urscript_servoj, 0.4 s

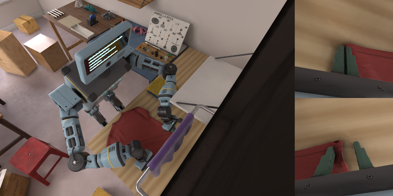R joints 98 36 -70 95 -131 80 -127, 643 -198 799, 47 0 -88, 2 -100 1, 40. L joints 116 23 -94 90 -123 75 -106, 634 87 803, 47 2 -88, 3 -100 0, 2. Torso joints 330. Base. Camera 798 -365 1854, -38 44 -81, 79 62 -4
servoj([1.7180, 0.6362, -1.2189, 1.6521, -2.2912, 1.4017, -2.2146]) # right
rq_move(161) # right
servoj([2.0167, 0.4003, -1.6341, 1.5710, -2.1525, 1.3100, -1.8446]) # left
rq_move(250) # left
set_torso([0.330])
set_base([0.000, 0.000, 0.0000])

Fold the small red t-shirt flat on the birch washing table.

servoj([1.7457, 0.6633, -1.2007, 1.7033, -2.2575, 1.4479, -2.2091]) # right
servoj([2.0164, 0.3995, -1.6343, 1.5690, -2.1525, 1.3098, -1.8448]) # left
rq_move(253) # left
